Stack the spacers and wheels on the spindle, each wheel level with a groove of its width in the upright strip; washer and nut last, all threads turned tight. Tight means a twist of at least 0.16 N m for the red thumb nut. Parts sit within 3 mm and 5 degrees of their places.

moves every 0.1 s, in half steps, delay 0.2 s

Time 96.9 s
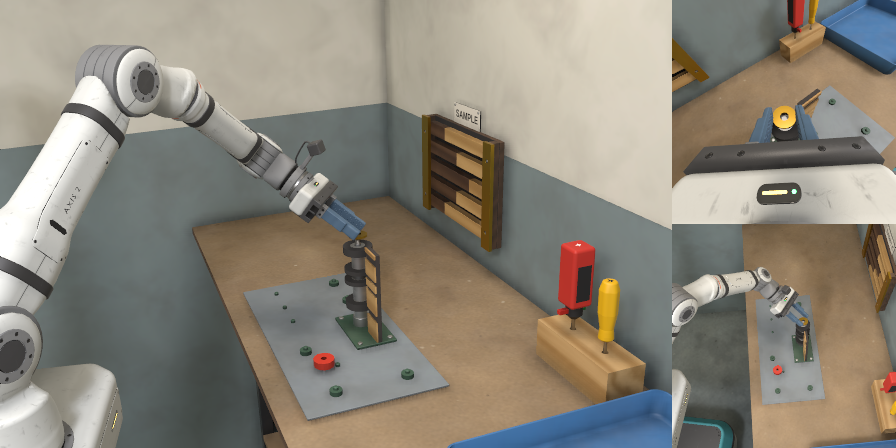C521 R506626564577560478472500404032e421541508

R500520498
hold
R500504500
R500500500
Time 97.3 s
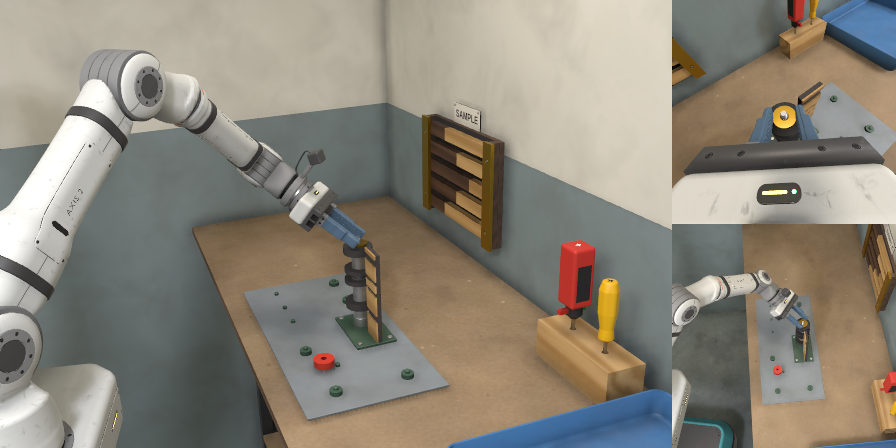C521 R506630564577560478472500404032e422543509

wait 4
R500502500
hold
hold
R500502500500500500520
hold
hold
hold
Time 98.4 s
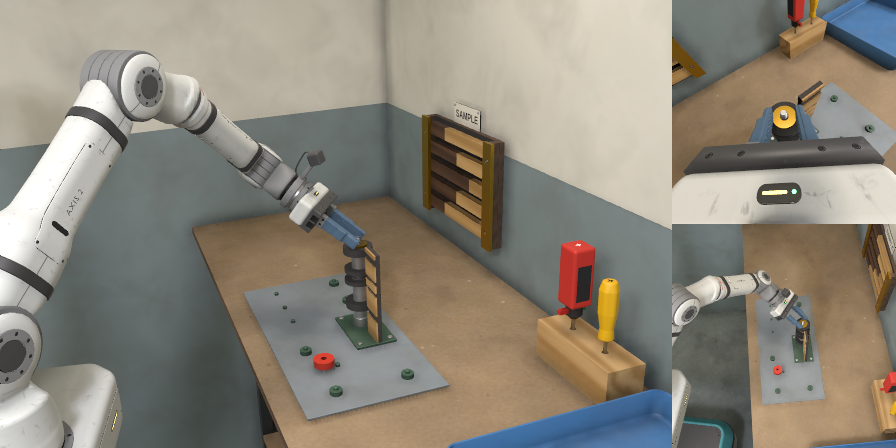C521 R506630564577560478472500404033e422543510

hold
hold
R492492501
R476476506500498502500
R457456509499492510500
